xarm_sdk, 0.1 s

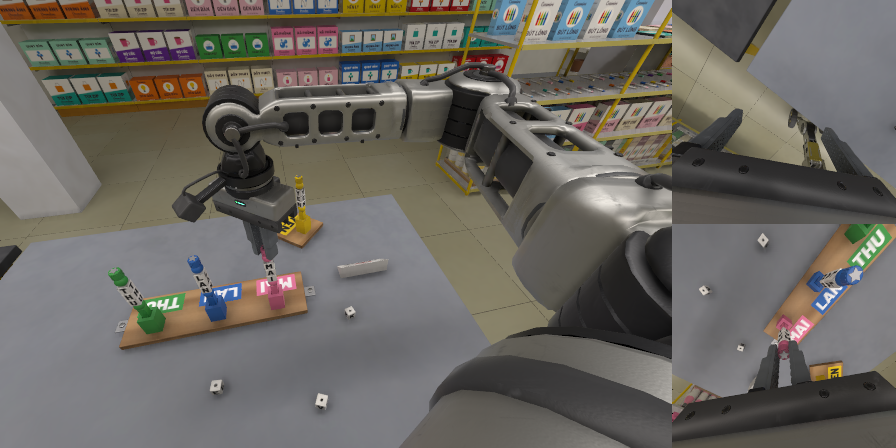R 430 -169 166, 0 0 -100, 91 41 0, 15. L 385 371 202, 0 0 -100, 0 -100 0, 110. Base. Camera 106 -53 494, 59 -48 -65, -63 -78 0
right.set_servo_cartesian([429.7, -169.4, 165.7, -180.0, 0.3, 114.2])
right.set_gripper_position(114)
left.set_servo_cartesian([385.2, 371.3, 201.8, 180.0, 0.0, 0.1])
left.set_gripper_position(850)
base.move(0.0, 0.0, 0.0)

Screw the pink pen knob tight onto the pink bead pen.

right.set_servo_cartesian([429.0, -170.3, 165.8, -180.0, 0.3, 88.2])
right.set_gripper_position(0)
left.set_servo_cartesian([384.8, 371.0, 202.1, 180.0, 0.0, 0.1])
